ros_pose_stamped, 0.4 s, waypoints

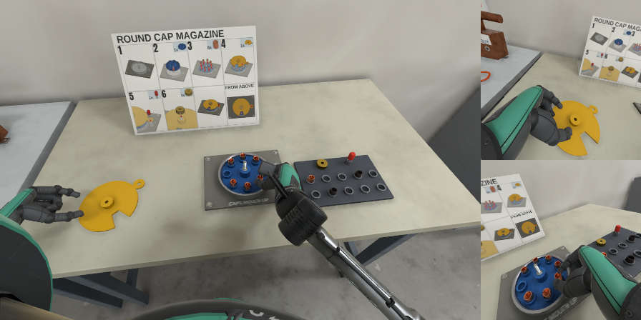R 427 47 51, 30 64 -71, 90 -43 0, 3, tips 15 35 124, 15 61 125, 7 45 63, -10 42 56, -22 42 51. L 248 457 64, 50 -51 -70, -71 -71 1, 27, tips 15 -18 125, 15 -76 126, 6 -43 74, -10 -40 66, -21 -39 60. Base. Head 13 49. Camera 93 18 533, 61 15 -77, 23 -97 -1
right_pose: {position: {x: 0.4266, y: 0.0469, z: 0.0510}, orientation: {x: -0.781, y: -0.494, z: -0.323, w: 0.203}}
right_gripper: {position: 0.0027}
right_thumb: {thumb_x: 0.0150, thumb_y: 0.0354, thumb_z: 0.1241}
right_index: {index_x: 0.0154, index_y: 0.0612, index_z: 0.1254}
right_middle: {middle_x: 0.0067, middle_y: 0.0450, middle_z: 0.0625}
right_ring: {ring_x: -0.0104, ring_y: 0.0422, ring_z: 0.0560}
right_little: {little_x: -0.0221, little_y: 0.0422, little_z: 0.0505}
left_pose: {position: {x: 0.2475, y: 0.4574, z: 0.0639}, orientation: {x: 0.854, y: -0.352, z: 0.354, w: 0.151}}
left_gripper: {position: 0.0268}
left_thumb: {thumb_x: 0.0154, thumb_y: -0.0179, thumb_z: 0.1246}
left_index: {index_x: 0.0151, index_y: -0.0760, index_z: 0.1259}
left_middle: {middle_x: 0.0062, middle_y: -0.0433, middle_z: 0.0739}
left_ring: {ring_x: -0.0101, ring_y: -0.0403, ring_z: 0.0659}
left_little: {little_x: -0.0215, little_y: -0.0394, little_z: 0.0595}
base: {forward: 0.0000, left: 0.0000, turn_left: 0.000}
head: {pan: 0.235, tilt: 0.848}

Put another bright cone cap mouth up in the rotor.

right_pose: {position: {x: 0.4262, y: 0.0464, z: 0.0431}, orientation: {x: -0.781, y: -0.494, z: -0.323, w: 0.203}}
right_gripper: {position: 0.0004}
right_thumb: {thumb_x: 0.0159, thumb_y: 0.0455, thumb_z: 0.1208}
right_index: {index_x: 0.0167, index_y: 0.0507, index_z: 0.1221}
right_middle: {middle_x: 0.0067, middle_y: 0.0450, middle_z: 0.0624}
right_ring: {ring_x: -0.0102, ring_y: 0.0420, ring_z: 0.0564}
right_little: {little_x: -0.0216, little_y: 0.0417, little_z: 0.0508}
left_gripper: {position: 0.0267}
left_index: {index_x: 0.0151, index_y: -0.0758, index_z: 0.1259}
left_middle: {middle_x: 0.0066, middle_y: -0.0432, middle_z: 0.0738}
left_ring: {ring_x: -0.0101, ring_y: -0.0403, ring_z: 0.0660}
left_little: {little_x: -0.0213, little_y: -0.0395, little_z: 0.0595}
